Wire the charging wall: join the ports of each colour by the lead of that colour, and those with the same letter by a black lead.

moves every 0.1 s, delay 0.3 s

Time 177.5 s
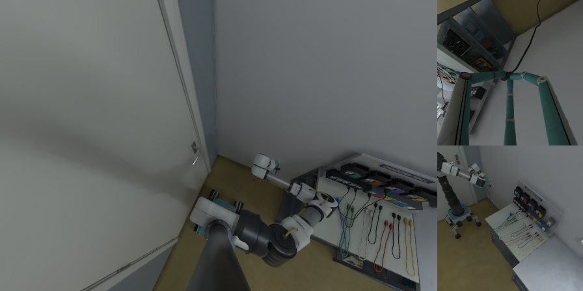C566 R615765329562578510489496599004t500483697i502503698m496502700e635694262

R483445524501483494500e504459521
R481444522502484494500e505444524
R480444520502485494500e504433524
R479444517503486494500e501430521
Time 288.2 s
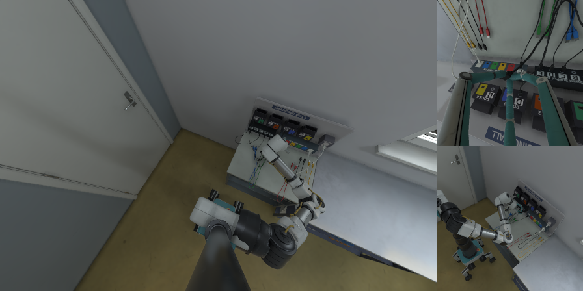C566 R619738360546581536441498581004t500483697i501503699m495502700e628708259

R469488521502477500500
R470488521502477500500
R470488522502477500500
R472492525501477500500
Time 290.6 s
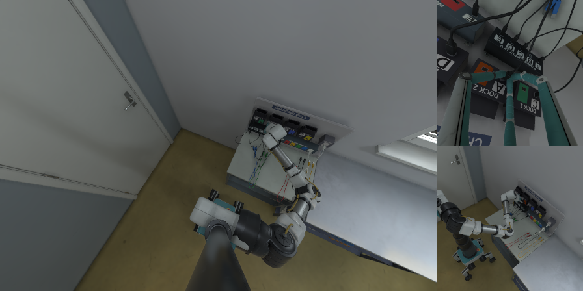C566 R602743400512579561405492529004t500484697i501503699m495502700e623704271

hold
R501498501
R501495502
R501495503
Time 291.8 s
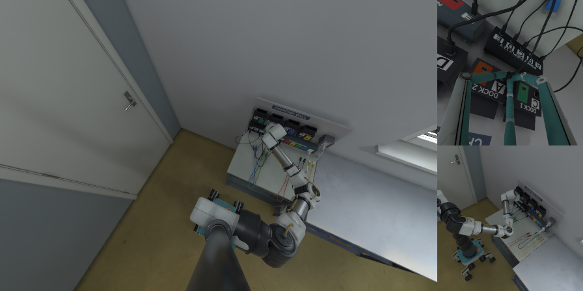C566 R602744400512579561405492529004t500485696i500505698m495503700e623704272

R506495500
R504493501
R501493502
R500495502
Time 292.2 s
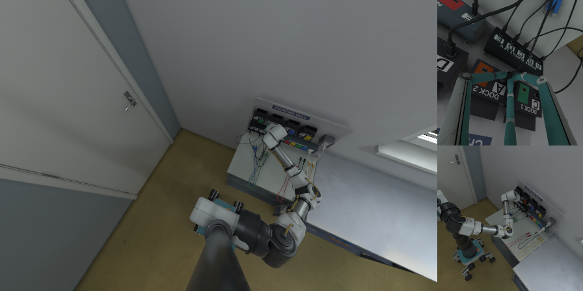C566 R603743400511578561404492528004t500486695i501505699m495504700e624704271

R500500502
Rm558466452
R501502501
hold
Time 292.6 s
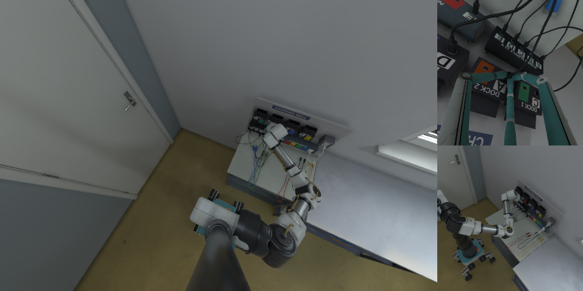C566 R603743400511579561405492528004t500486695i501505699m495503701e624703271

R501500501
hold
hold
R503498502
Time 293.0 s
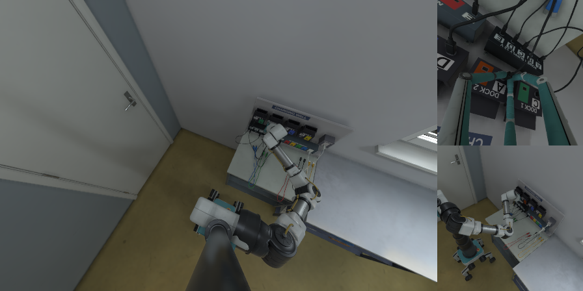C566 R603743400511579561405492529004t500486695i501505699m495503700e624704272

R505498503
R506498504
R506498506
Ri447465455
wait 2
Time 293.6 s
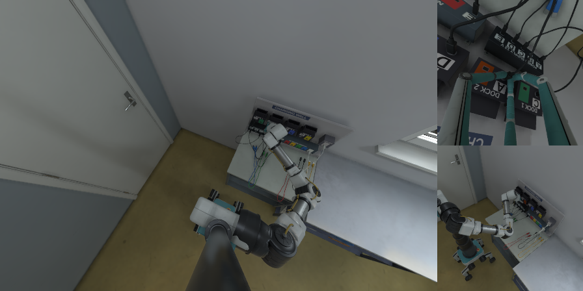C566 R603743401511579561405491528004t500486695i501505699m496504700e624703272

R506498505
R507498506
R507497506
R508497507
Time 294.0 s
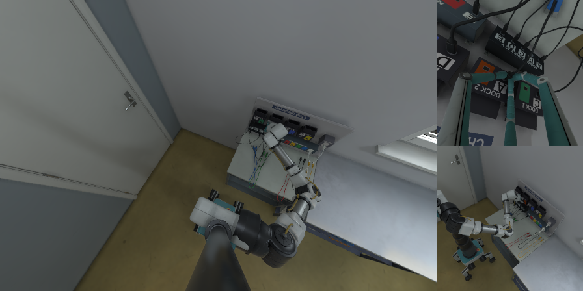C565 R604743401511579561405491528004t500486695i501505699m496504700e624703272

Rm556465453
hold
R504498503
R502499499
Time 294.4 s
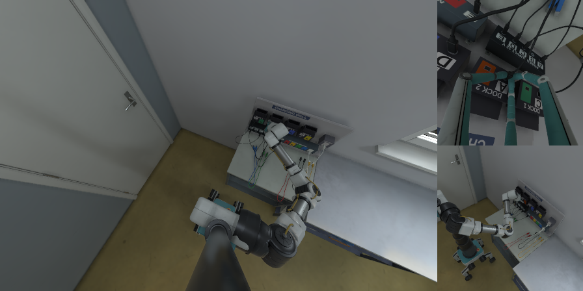C565 R605743402511579560405491528004t500487695i503506699m498505700e624703273

R501499497
hold
hold
R501499498
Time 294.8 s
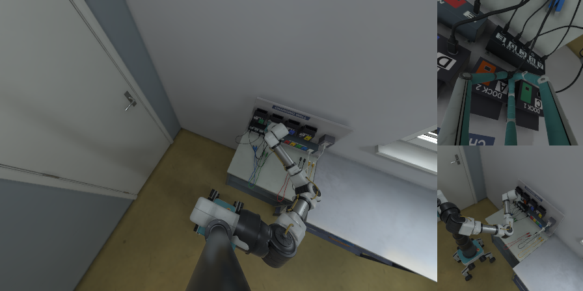C566 R604743401511579561405491528004t500487695i503506699m497505700e624703272

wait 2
Rt500492500i503498500m497498499
Rt500488500
Rt500486500m498498499
Rt500494501i501497500m499497499
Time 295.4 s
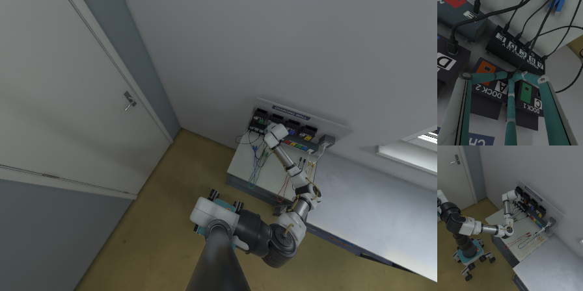C566 R604743400511578561404491528004t500487695i503506699m497505700e624703271

Rt500505500i500494500m499493499
Rt500508500i499491500m499490499
Rt500506500i499489499m499488498
Rt500503500i499489498m499487498
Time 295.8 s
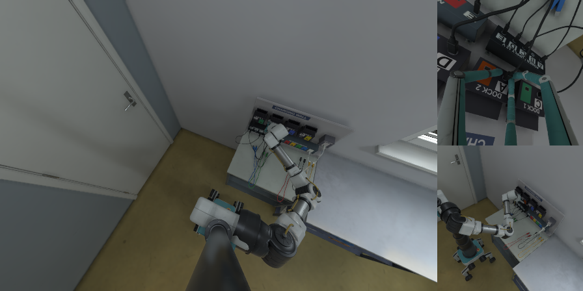C566 R604743400511578561405491528016t500474695i506506700m495507700e624703271

Rt500503500i498490497m499487498
R504499498t500505499i498491496
hold
hold
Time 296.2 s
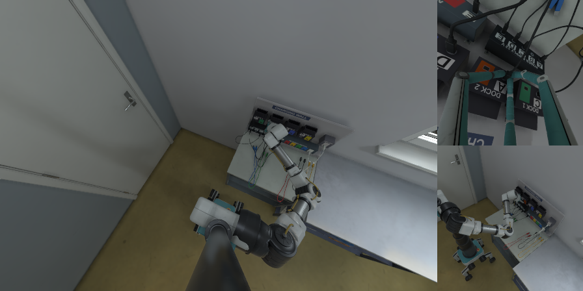C566 R604743400511578561404491528008t500481695i506502700m494503700e624703271

R502490494t500503499i500502501m500502500
R498481489t500505498i499503501m501502499
R494473482t500506498i499503501m501501499e511490494
R489473477i497498499m501499499
R490481482t500496502i498496498m500499500
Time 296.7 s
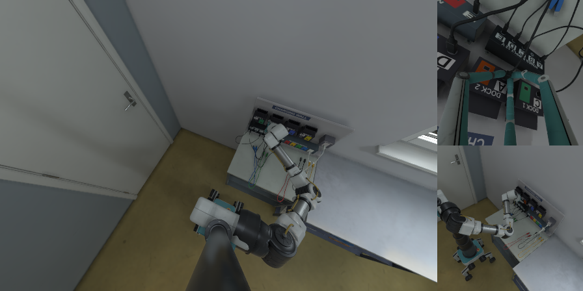C566 R604742400511579561405492528010t500482695i507505700m494505700e625703270

Rt500491504i499497498
Rt500490504i500498499
Rt500493503
Rt500496502
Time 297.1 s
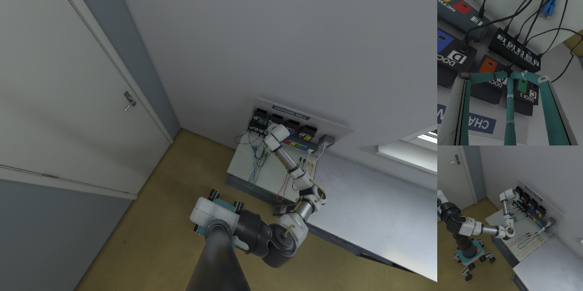C566 R601734394512578561405492529008t500482696i505504699m494503699e627701269

hold
R497494496t500504500i501501500m499501500
R495485489499501500500
R499483477499503499500t500504500
R508491465499505499500t500504500
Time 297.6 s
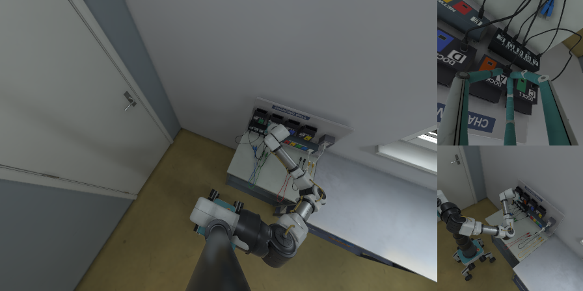C566 R601734394512578561405492529013t500474699i506503699m494503699e627701269

R518506456499506499500t500504500
R526517453498507499500t500504500
R529523452498507499500t500504500
R530526453498506499500t500504500
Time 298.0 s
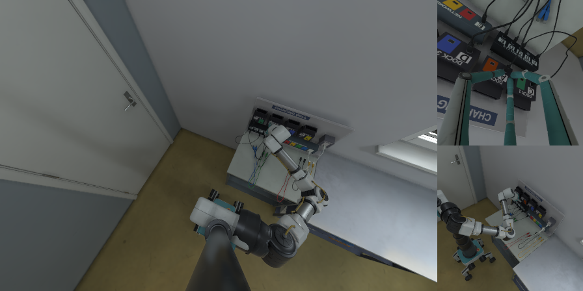C566 R602731385515579560406493533011t500481699i507504699m493504699e631700262

R530527453498506499500t500504500
R531526453498506499500t500504500
R531526453498506499500t500504500
R531526453498506499500t500499500i499500500m501499500
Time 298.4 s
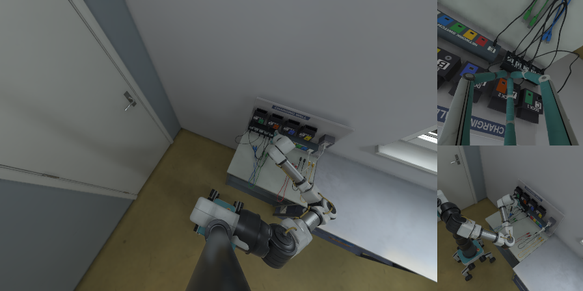C566 R612739369520580557408494540007t500486699i507504699m493504699e637702246

R530526453498506499500t500506498i490494496m510494496
R530526453498506498500t500501500i501500500m499500500
R530527453498506498500t500504499i494497498m506497498
R531528454498506498500t500506498i491496496m509496496
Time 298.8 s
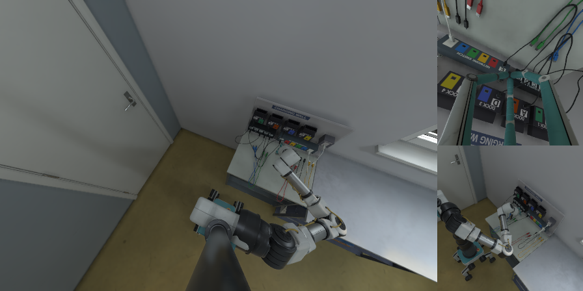C566 R624748353524581554411496546004t500489699i506504699m494504699e640700229

R531533463499506499500t500512495i483491492m517491492
R530540478499505499500t500499501i502502501m498502501
R527547497
R523550515
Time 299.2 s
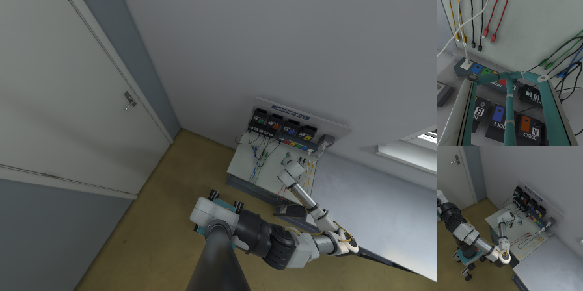C566 R633757339529581550415498552000t500493698i505502698m495502698e642696217

R523547523
R526541521
R528530512
R527518502500500500500
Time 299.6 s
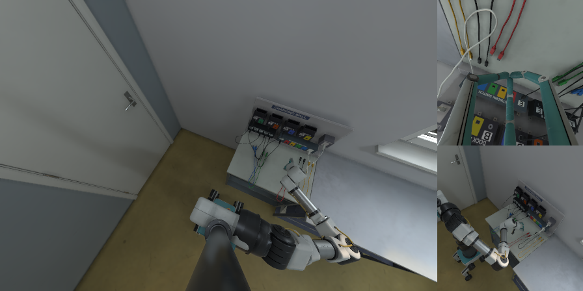C565 R644774337532582548417499556003t500492699i506504699m494504699e639701216

R520508497
R511502497
hold
hold
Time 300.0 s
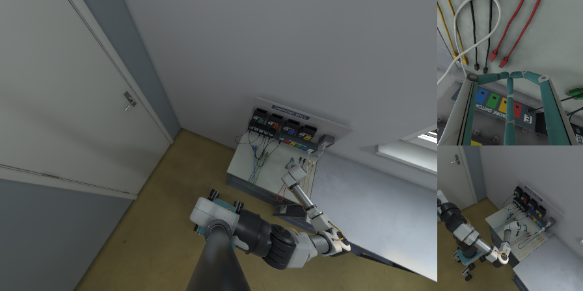C566 R653784341532582548417500556003t500491699i506504699m493504699e638703218

R499498499
hold
Rt500484500i499500500m501500500
Rt500483500
Rt500487500
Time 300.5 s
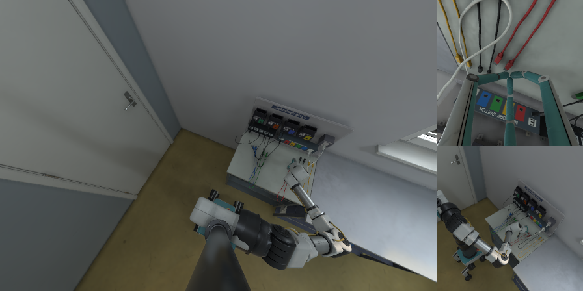C566 R656785340532582548417499556003t500491699i506504699m493504699e639703217

hold
hold
hold
hold
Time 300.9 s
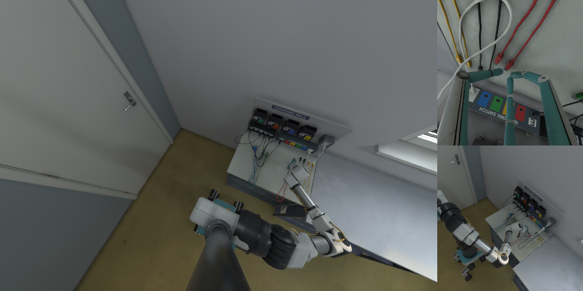C566 R656785340532582548417499556014t500474699i506504699m494504699e639703217

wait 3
R499504500
R499510500
R499515499
R499516499500501500500
R498515499
R499513500e497504503
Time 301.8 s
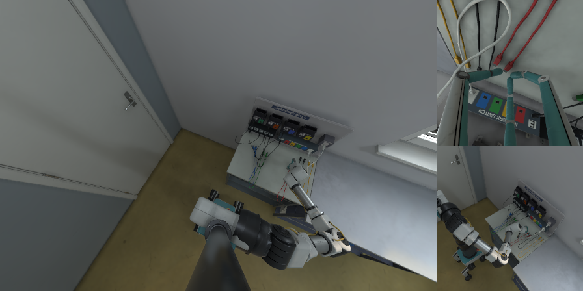C566 R656788340532582548417500556014t500474699i506504699m494504699e638704218

R499508500
hold
Ri500499500
hold
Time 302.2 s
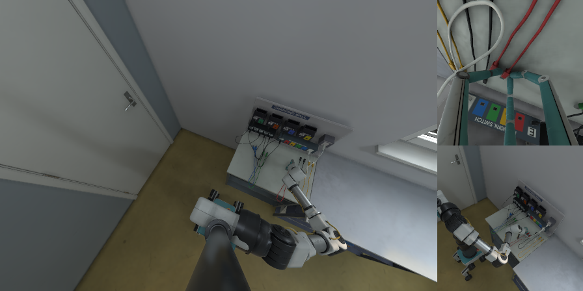C566 R656793340532582548417499556014t500474699i506504699m494504699e637706218

Ri501499501
Ri502500502
Rt500504500i497498500m504498500
hold
Rt500504501
Rt500504500i498499500
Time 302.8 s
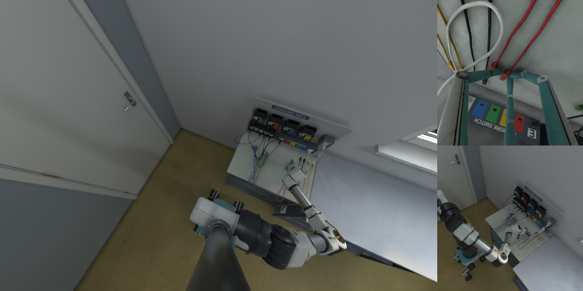C565 R656794340532582548417499556013t500474699i505503700m494504700e637706219

Rt500508497i489494495m513493494
Rt500526489i467481480m535481479
Rt500541481i451472463m551471462
Rt500532486i458476472m543476471
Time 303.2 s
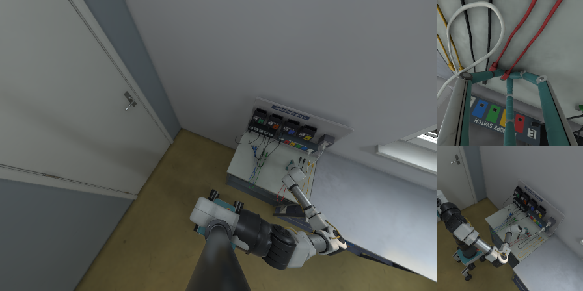C565 R656794340532582548417499556008t500479699i504502700m495502700e637706219

Rt500530488
hold
Rt500530488m543476472
hold
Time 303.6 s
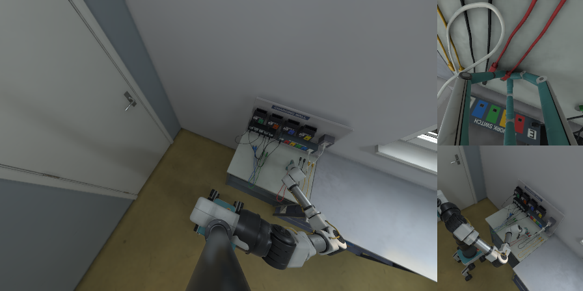C566 R656794340532582548417499556004t500483697i502502699m496502699e637706219

R499494500
R499487500
R499482500
R499481499
R499485499
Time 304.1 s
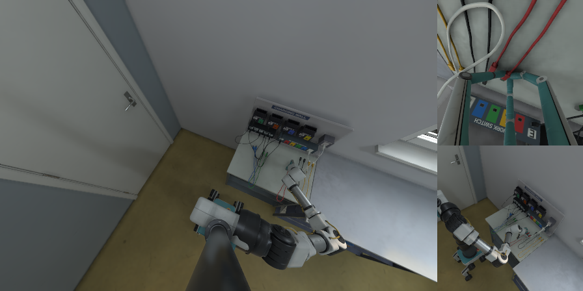C566 R656793340532582548417499556004t500483697i502502699m496502699e637706219

hold
R499495500
hold
hold
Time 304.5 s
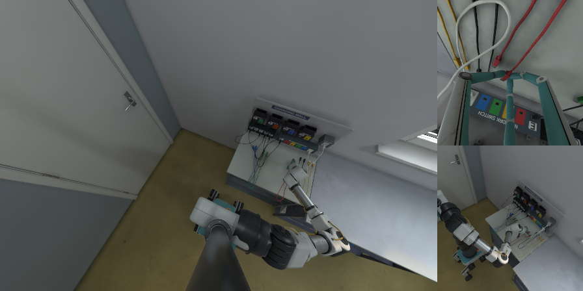C565 R656788340532582548417499556004t500483697i502502699m496502699e638703218

hold
R495489493500499500500
R491480491501497500500
R485476503501493500500
R479481523502490501500
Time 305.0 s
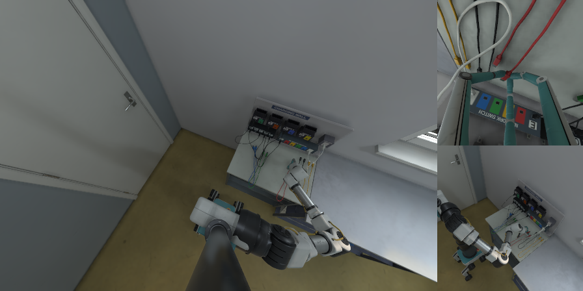C566 R656787340532582548417499556004t500483697i502502699m496502699e638703218

R476488543502487502500
R476494553503487502500
R477496555503487501500
R479497551503488501500
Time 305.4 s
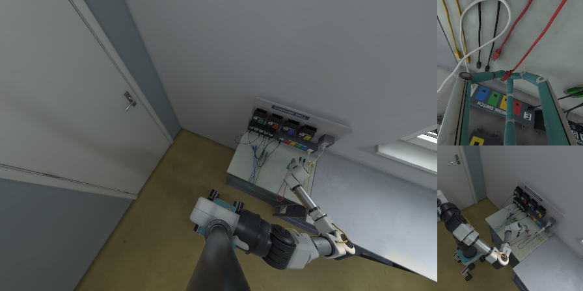C565 R652781342528581551414498551004t500483697i502502699m496502699e640700217

R483496542502490501500
R487497531502492501500
R492498517
hold
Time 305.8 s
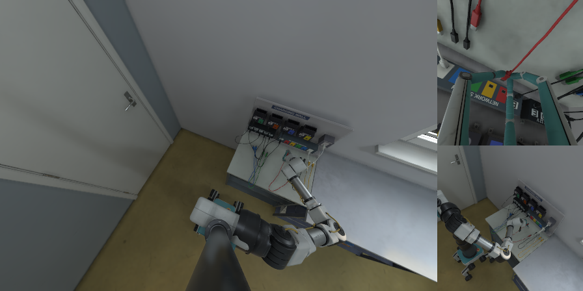C566 R643780362517580557407495535004t500483697i502502699m496502699e637705232

R498498501
hold
hold
R503498510498502499500
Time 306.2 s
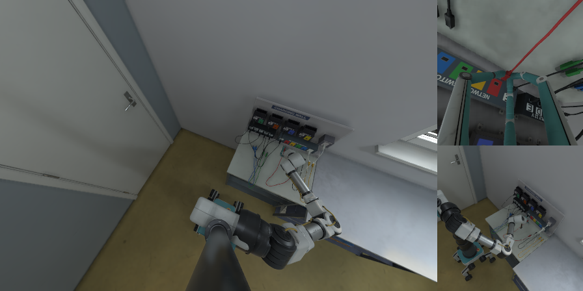C566 R641780368514579559405494530004t500483697i502502699m496502699e636705235

R507498521497504499500
R508497527497504499500
R507498524497503499500
R506497517
R505497512
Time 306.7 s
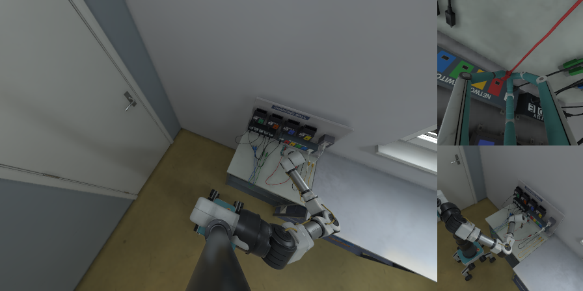C565 R643779372516580557406495533004t500483697i502502699m496502699e635706242

hold
R500499503
R500498501t500532487i457474470m545474469
Rt500537483i452472464m550472463
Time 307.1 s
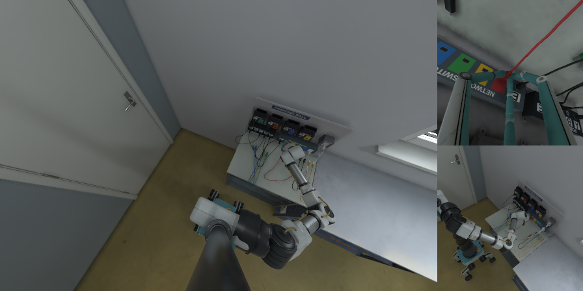C566 R645779378517582555406496535004t500483697i502502699m496502699e633706247

Rt500541480i448469458m554469457
Rt500543479i446468456m556468455
R500498501501500501500
R501498501502500504500
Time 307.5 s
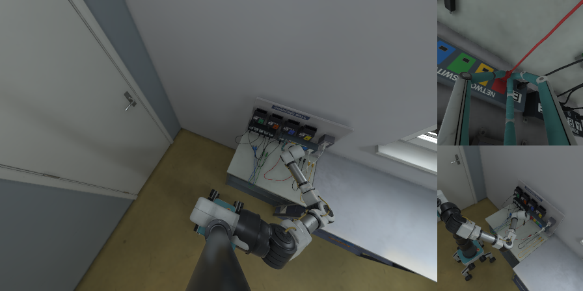C566 R645779378517582555406496535004t500483697i502502699m496502699e633706248

R502498501504500506500
R502498501504500507500t500541480
R502497500504500506500
hold
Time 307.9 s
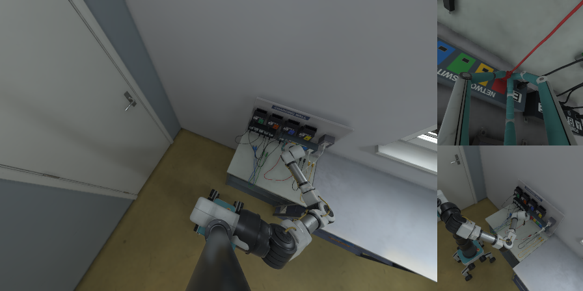C566 R646779378515582556406494535003t500484696i502503699m496503699e634706247

hold
Rt500541480
hold
R499498501500500500500
